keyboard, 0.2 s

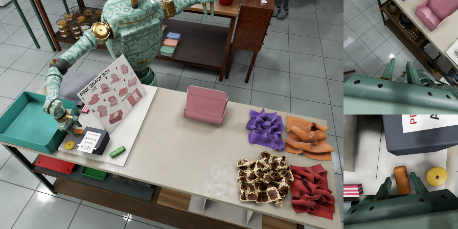R -511 1085 750, 25 97 3, -12 6 -99, 52. L 227 803 1404, 16 88 -45, -94 0 -34, 30. Base. Camera 1927, 0 78 62, 100 0 0

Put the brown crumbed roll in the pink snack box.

R> f11
